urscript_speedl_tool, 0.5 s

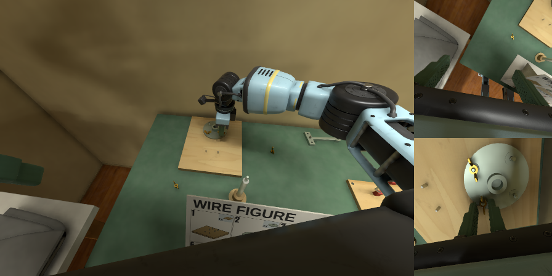R 61 489 423, 0 100 0, 15 0 99, 19. L -249 152 59, -5 97 24, 98 1 17, 110. Base. Head -10 52. Camera 532, 0 79 62, 100 0 0

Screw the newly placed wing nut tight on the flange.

speedl(in_tool([-0.001, 0.000, -0.013, 0.00, 0.00, -1.67]), a=5) # right
rq_move(198) # right
speedl(in_tool([0.000, 0.000, 0.000, 0.00, 0.00, 0.00]), a=5) # left
rq_move(0) # left
set_base([0.000, 0.000, 0.000])
set_head([0.00, 0.00])
